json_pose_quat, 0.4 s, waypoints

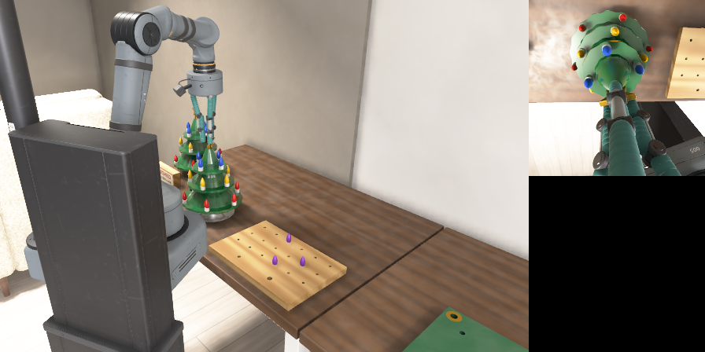R 462 75 253, 1 0 -100, 30 -95 1, 15. Base. Camera -592 -502 664, 85 32 -41, 36 -93 1
{"arm": {"position": [0.462, 0.075, 0.253], "rotation": [0.003, 0.989, 0.150, 0.006], "gripper": 0.015}, "base": [0.000, 0.000, 0.000]}

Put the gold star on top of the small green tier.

{"arm": {"gripper": 0.033}}
